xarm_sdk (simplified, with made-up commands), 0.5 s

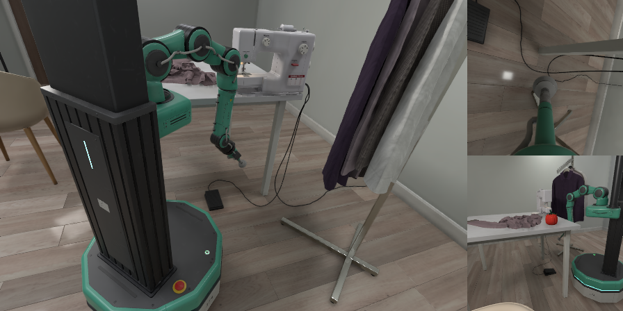R 518 -106 408, 62 -14 -77, 73 -26 64, 40. Camera -415 -547 1119, 74 40 -54, 51 -86 7
arm.set_servo_cartesian([517.8, -105.5, 407.9, 140.4, -3.3, 72.9])
arm.set_gripper_position(850)

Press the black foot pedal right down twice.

arm.set_servo_cartesian([517.9, -105.5, 379.0, 140.4, -3.3, 72.9])
